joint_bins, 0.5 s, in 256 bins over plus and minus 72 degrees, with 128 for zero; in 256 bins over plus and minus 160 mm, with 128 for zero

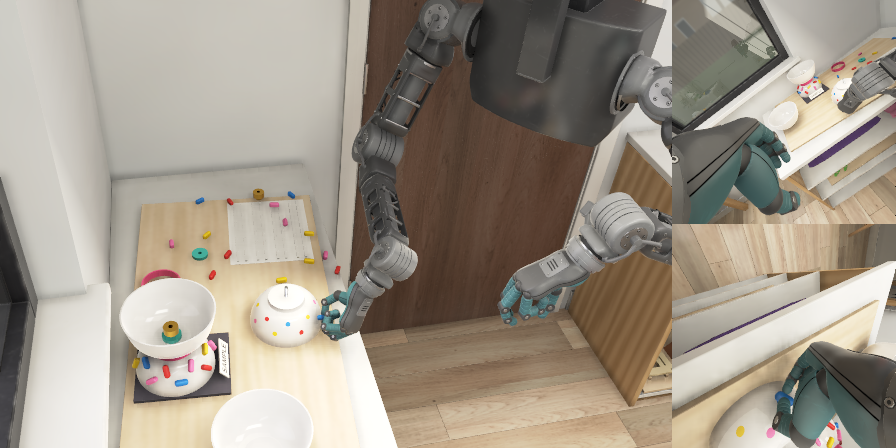R joints 25 13 -49 81 -13 -80 -29, 556 -169 47, 27 -84 -48, 56 54 -63, 1, tips 17 34 106, 19 57 108, 6 44 69, -10 41 61. L joints 32 51 -22 115 66 -79 -2, 518 241 313, 0 0 -100, -77 64 0, 40, tips 15 -19 125, 23 -74 125, 6 -74 125, -10 -40 66. Torso joints 458. Base. Camera 1408 492 1183, -62 -46 -63, -62 78 4

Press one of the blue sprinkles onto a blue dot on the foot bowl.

128 129 129 127 129 130 128 0 129 130 128 129 126 127 128 128 126 128 128 127 128 128 128 128 128 128 128 106 128 128 128 128 128 128 128 128 128 128 128 128 128 128 128 128
